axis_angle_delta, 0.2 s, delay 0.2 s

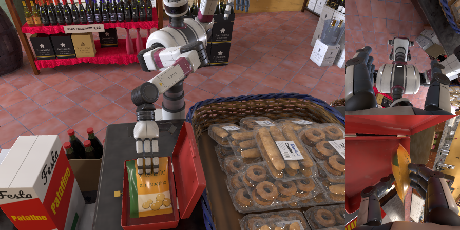R 526 -740 131, 51 -55 -66, 51 -43 75, 28, tips 0 -24 145, 23 20 147, 0 22 147, -23 21 147. L 390 -7 399, 0 0 -100, 0 -100 0, 126, tips 0 76 145, 23 -74 147, 0 -74 147, -23 -74 147. Camera 907 -1079 747, -49 60 -63, 78 63 -1

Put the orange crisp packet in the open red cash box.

right position: 0.3 -0.3 -1.4; rotation: -0.84 0.49 -0.22 0.3; gripper: 1.4; thumb: 0.0 1.2 -0.4; index: 0.0 -0.7 -0.2; middle: 0.0 -0.8 -0.2; ring: 0.0 -0.6 -0.2
left position: -0.1 0.0 0.0
